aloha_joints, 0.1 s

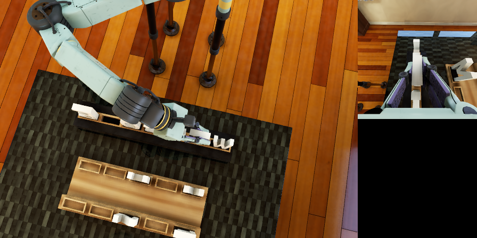R joints 61 81 -79 126 -69 65 -31, 606 176 862, -3 71 -71, 100 4 0, 17. Torso joints 578. Base. Camera 784 156 1745, -23 -6 -97, -27 96 1
[1.064, 1.418, -1.374, 2.199, -1.200, 1.128, -0.537, 0.14, 0.578, 0.000, 0.000, 0.000]

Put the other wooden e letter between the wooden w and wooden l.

[1.072, 1.400, -1.408, 2.208, -1.222, 1.119, -0.549, 0.00, 0.578, 0.000, 0.000, 0.000]
